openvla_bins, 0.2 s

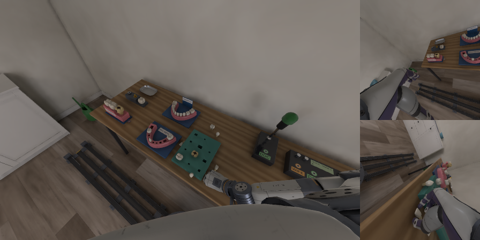R 168 326 680, 15 31 94, -93 -29 25, 15, tips 15 26 125, 15 68 125, 7 43 74, -10 40 66, -21 39 60. L -510 45 285, 0 65 76, 19 75 -64, 96, tips 15 12 123, 21 -106 124, 4 -106 125, -13 -107 122, -28 -104 102. Base. Head -11 50. Camera 744, 0 -65 -76

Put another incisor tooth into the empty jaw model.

128 128 129 128 128 128 17 128 133 128 128 124 128 128 128 128 128 128 128 128 128 128 128 128 128 128 128 128 255 128 128 128 128 128 128 128 128 128 128 128 128 128 128 128 128 128 128 128 128
